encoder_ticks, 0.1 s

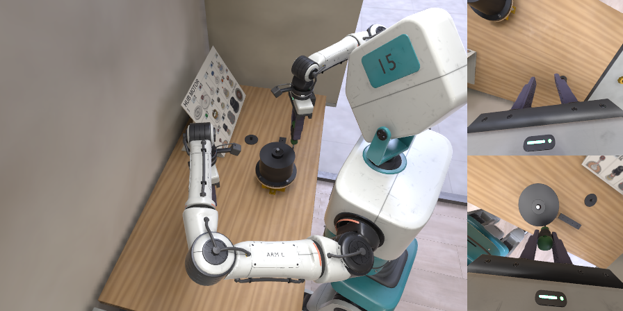R joints 122 42 -99 115 -63 92 31, 369 -153 233, 0 0 -100, 65 -76 0, 32. L joints 115 44 -99 97 109 -97 103, 460 220 226, 0 0 -100, -77 64 0, 50. Torso joints 372. Base. Camera 54 625 1052, 40 -52 -75, -82 -57 -4
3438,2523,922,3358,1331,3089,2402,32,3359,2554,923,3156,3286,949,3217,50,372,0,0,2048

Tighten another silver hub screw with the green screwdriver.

3473,2518,877,3362,1345,3060,2703,0,3358,2553,922,3155,3286,949,3216,50,373,0,0,2048
